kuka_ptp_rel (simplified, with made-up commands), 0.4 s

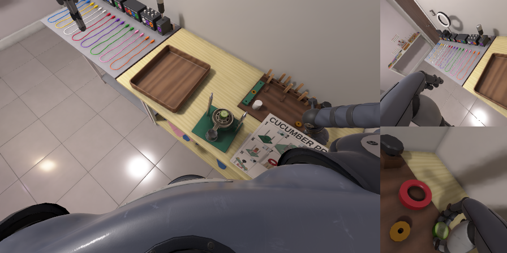R joints 49 76 -114 83 50 -57 156, 243 -629 25, 0 0 -100, -46 -89 0, 29, tips 15 24 124, 24 68 126, 6 68 125, -10 40 63, -21 39 57. L joints 97 39 -71 106 64 -103 73, 560 170 524, 1 0 -100, -97 -26 0, 96, tips 15 12 123, 21 -106 124, 4 -106 125, -13 -107 122, -28 -104 102. Torso joints 866. Base. Head -12 66. Camera 108 -13 754, 40 -8 -91, -21 -98 0

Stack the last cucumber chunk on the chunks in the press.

R: PTP_REL {A1 0.53, A2 0.70, A3 0.25, A4 1.40, A5 -0.62, A6 -0.91, A7 -0.13}
R: GRIP(13.7)
R: SET_ring({ring_x 0.1, ring_y -0.1, ring_z -3.7})
R: SET_little({little_x -0.4, little_y 1.1, little_z -2.3})
L: PTP_REL {A1 -0.01, A2 0.05, A3 0.01, A4 0.02, A5 0.00, A6 0.02, A7 -0.01}
